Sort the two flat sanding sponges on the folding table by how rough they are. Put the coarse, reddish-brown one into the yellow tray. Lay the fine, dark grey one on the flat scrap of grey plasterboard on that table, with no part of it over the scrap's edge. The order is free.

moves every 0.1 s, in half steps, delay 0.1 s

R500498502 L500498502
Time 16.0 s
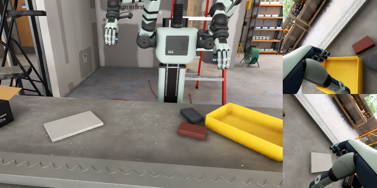C521 R466524489500600500493500400081t513490603i518589604m503590605r489590602e517463551 L584543455500600500507500600080t513510603i518411604m503411605r489410602e624469533

L494506494
L483520482500502500500
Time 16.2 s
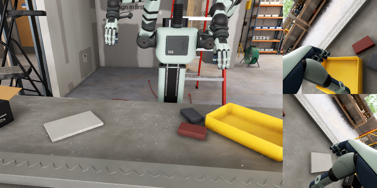C521 R466524489500600500493500400081t513490603i518589604m503590605r489590602e517463551 L584543455500600500507500600080t513510603i518411604m503411605r489410602e624469533

R500500502 L469538467500508500500
L457554451500514500500
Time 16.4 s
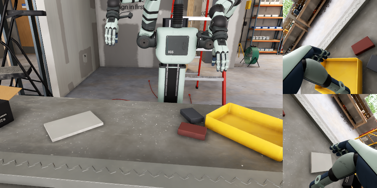C521 R466524489500600500493500400081t513490603i518589604m503590605r489590602e517463551 L581546453500600500509500600080t513510603i518411604m503411605r489410602e623470531

L448564443500516500500
L448566441500518500500
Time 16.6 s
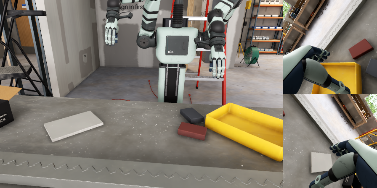C521 R466524489500600500493500400081t513490603i518589604m503590605r489590602e517463551 L576553447500600500514500599080t513510603i518411604m503411605r489410602e619474525

L448564443498518500500
L448564443498518502500
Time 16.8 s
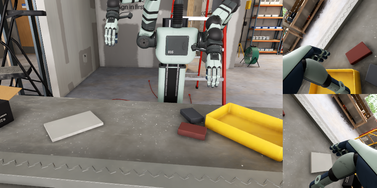C521 R466525488500600500493500400081t513490603i518589604m503590605r489590602e517463551 L571560440500600500521499598080t513510603i518411604m503411605r489410602e614480518

L448566443500518502500
L452568445500518500500
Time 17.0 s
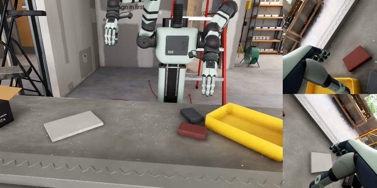C521 R466524489500600500493500400081t513490603i518589604m503590605r489590602e517463551 L565566434500600500527500596080t513510603i518411604m503411605r489410602e609487513

L454570449498516500500
L459574453498516502500
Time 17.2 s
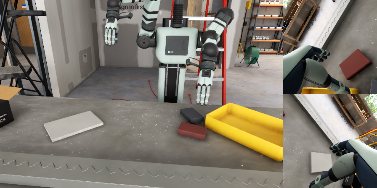C521 R466524488500600500493500400081t513490603i518589604m503590605r489590602e517463551 L560574428500600501534499594080t513510603i518411604m503411605r489410602e604495508

L471566467500512502500
L486550484
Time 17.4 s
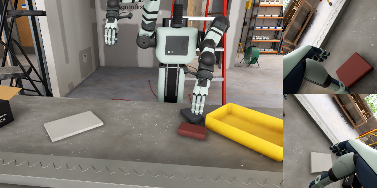C521 R466525488500600500493500400081t513490603i518589604m503590605r489590602e517463551 L555582423500600501539499592080t513510603i518411604m503411605r489410602e599505504

L496528496
L500510500498500500500
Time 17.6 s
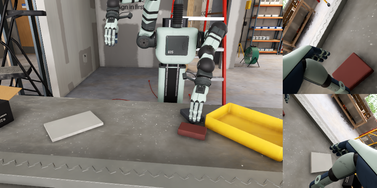C521 R466525488500600500493500400081t513490603i518589604m503590605r489590602e517463551 L554587421500600501540499592080t513510603i518411604m503411605r489410602e597511503

hold
hold
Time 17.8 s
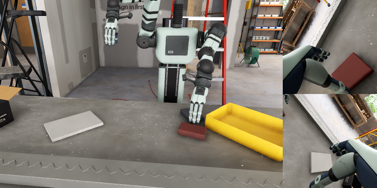C521 R466524489500600500493500400081t513490603i518589604m503590605r489590602e517463551 L554587421500600500540500592080t513510603i518411604m503411605r489410602e596513502

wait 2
L502498504
L504496506
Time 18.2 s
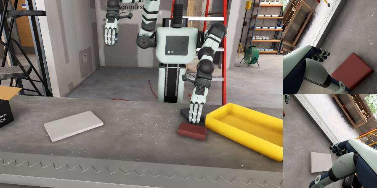C521 R466524489500600500493500400081t513490603i518589604m503590605r489590602e517463551 L554587421500600500540500592080t513510603i518411604m503411605r489410602e596513502

hold
hold
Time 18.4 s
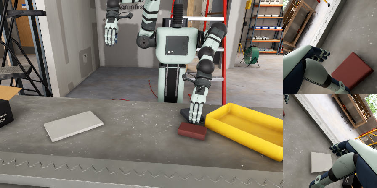C521 R466524489500600500493500400081t513490603i518589604m503590605r489590602e517463551 L554587421500600500540500592080t513510603i518411604m503411605r489410602e596512502

hold
L500522498
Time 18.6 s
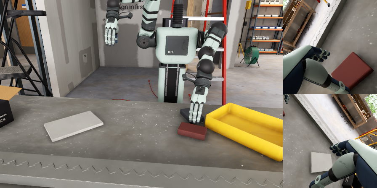C521 R466524489500600500493500400081t513490603i518589604m503590605r489590602e517463551 L554587421500600500540500592080t513510603i518411604m503411605r489410602e596512502

L500546496500502500500
L500566498
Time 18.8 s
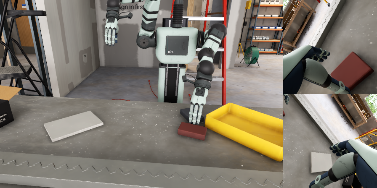C521 R466524489500600500493500400081t513490603i518589604m503590605r489590602e517463551 L554590421500600500540500591080t513510603i518411604m503411605r489410602e596513502

L500568498
L500556502
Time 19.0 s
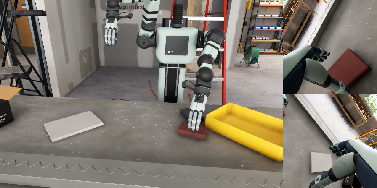C521 R466525488500600500493500400081t513490603i518589604m503590605r489590602e517463551 L554597420500600501541499591080t513510603i518411604m503411605r489410602e595519501

L502536502
L502516504
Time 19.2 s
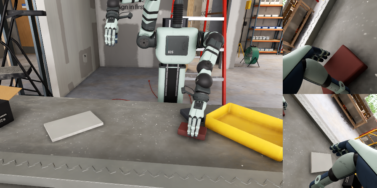C521 R466525488500600500493500400081t513490603i518589604m503590605r489590602e517463551 L554603420500600500541500591080t513510603i518411604m503411605r489410602e594524501

hold
hold
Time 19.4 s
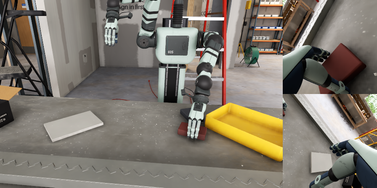C521 R466524489500600500493500400081t513490603i518589604m503590605r489590602e517463551 L554604420500600500541500591080t513510603i518411604m503411605r489410602e594526501

hold
Lt500497501i500503501m500503500r500504500
Lt500494501i500507501m500507500r500507500
Lt500491501i500509501m500510500r500509500
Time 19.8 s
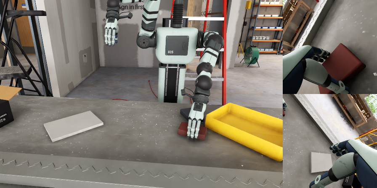C521 R466524489500600500493500400081t513490603i518589604m503590605r489590602e517463551 L554604420500600500541500591080t513509604i518413605m503412605r490413602e594526501

Lt500489500i500510500m500511500r500510500
Lt500494500i500504500m500502500r500506500
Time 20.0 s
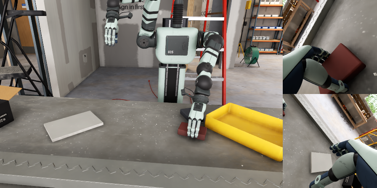C521 R466524489500600500493500400081t513490603i518589604m503590605r489590602e517463551 L554604420500600500541500591070t513503605i518420606m503419605r490418602e594526501

Lt500495500i500502500m500501500r500506500
Lt500489501i500506501m500504500r500506500
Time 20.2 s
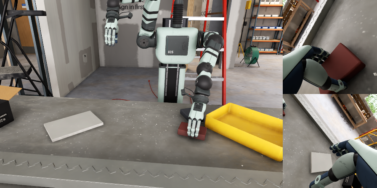C521 R466524489500600500493500400081t513490603i518589604m503590605r489590602e517463551 L554604420500600500541500591065t513500604i518422605m503421605r490422602e594526501

Lt500487501i500508501
L502488502t500488500i500507500m500504500
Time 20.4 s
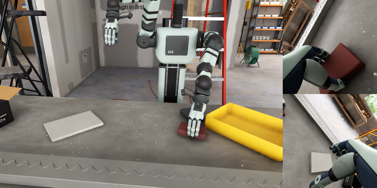C521 R466524489500600500493500400081t513490603i518589604m503590605r489590602e517463551 L554604420500600500541500591059t513496605i518424606m503424605r489425602e594526501

L502466502i500506500m500503500r500503500
L502438502t500492500m500503500r500503500
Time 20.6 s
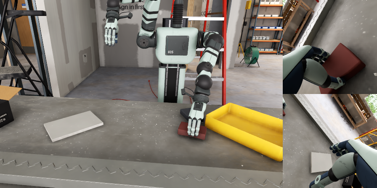C521 R466525488500600500493500400081t513490603i518589604m503590605r489590602e517463551 L554603420500600500541500591054t513492605i518427606m503425605r489426602e594526501

L500412502t500491499i500506499m500504499r500505500
L504396502r500505500
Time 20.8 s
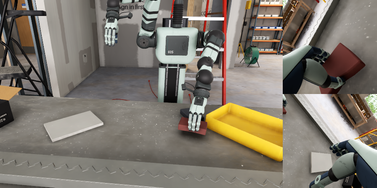C521 R466525488500600500493500400081t513490603i518589604m503590605r489590602e517463551 L554596420500600500541500591052t513491605i518427606m504426605r489427602e595521501

L512392502t500492499m500503500r500505500
L526398503t499494499i500505500m500504500r500506500
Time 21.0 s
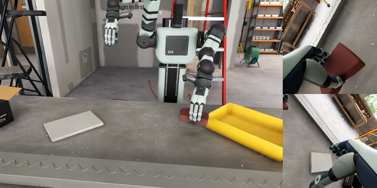C521 R466524489501600500493500400081t513490603i518589604m503590605r489590602e517463551 L554584420500600500541500591048t514490605i517429605m504428605r489429602e595513502

L546408505t499496499i500504500r500506500
L568426504t499497500
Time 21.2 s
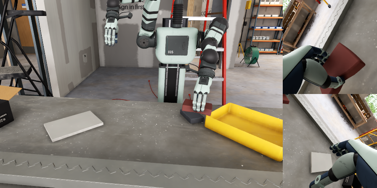C521 R466525489501600500493500400081t513490603i518589604m503590605r489590602e517463551 L557574420500600500541500591048t514491604i517430605m504430605r489431602e598506504

L588450503i500502500r500504500
L600476505t499496500m500501500e574478506
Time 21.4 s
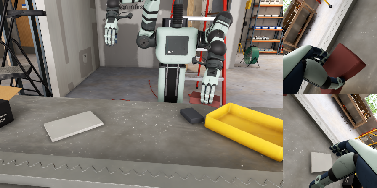C521 R466524489501600500493500400081t513490603i518589604m503590605r489590602e517463551 L565567421500600500541500591049t513493604i517430605m503430605r489432603e603500506

L604496505500500502500t499496500
L606510505
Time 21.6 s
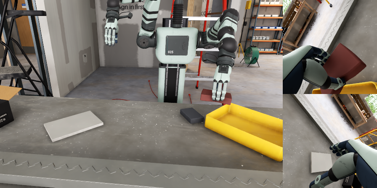C521 R466524489501600500493500400081t513490603i518589604m503590605r489590602e517463551 L576565421500600500541500591050t513493605i517430605m503431605r489433603e610496507

L606518505
L602526507t500496500i500501500
